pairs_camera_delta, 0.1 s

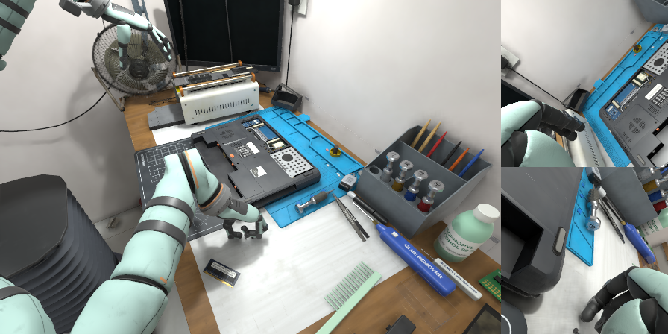R -9 152 534, 3 86 52, 100 -3 0, 7, tips 14 25 90, 15 53 92, 5 37 62. L -233 -236 560, 2 73 68, -87 35 -35, 81, tips 13 10 103, 18 -89 104, 3 -90 105. Camera 477, -2 -73 -68

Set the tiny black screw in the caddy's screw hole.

R: position x=+0 y=+2 z=+2 grip=+1 thumb thumb_x=+0 thumb_y=+0 thumb_z=+0 index index_x=+0 index_y=+0 index_z=+0 middle middle_x=+0 middle_y=+1 middle_z=-1 | L: position x=+0 y=+0 z=+0
